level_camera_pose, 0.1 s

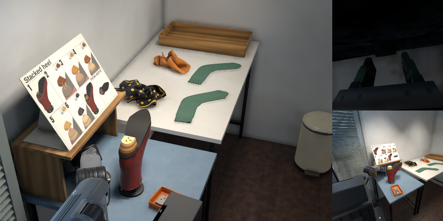R -430 1130 1364, -78 52 35, -41 0 -91, 55. Base. Camera 1159, 1 53 84, 100 -1 0
R392782591422552535459500409055 B500500500

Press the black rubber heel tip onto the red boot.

R390783592422552535459500409055
